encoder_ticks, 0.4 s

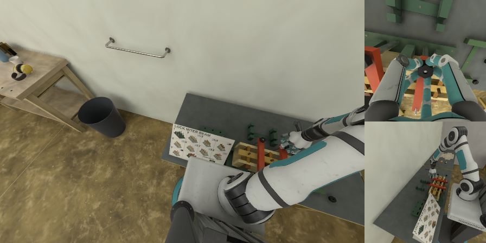R joints 42 35 108 1 37 92, 440 -343 205, 0 0 -100, -70 -71 -1, 29, tips 0 -22 146, 19 -11 146, 19 14 145, -8 21 145, -22 -2 145. Torso joints 820. Base. Camera 7 203 950, 48 15 -86, 29 -96 0
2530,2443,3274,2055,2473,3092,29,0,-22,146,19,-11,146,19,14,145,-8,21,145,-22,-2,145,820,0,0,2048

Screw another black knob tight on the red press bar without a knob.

2530,2444,3274,2055,2475,3106,32,0,-24,145,20,-12,146,20,14,145,-9,22,145,-23,-2,145,820,0,0,2048
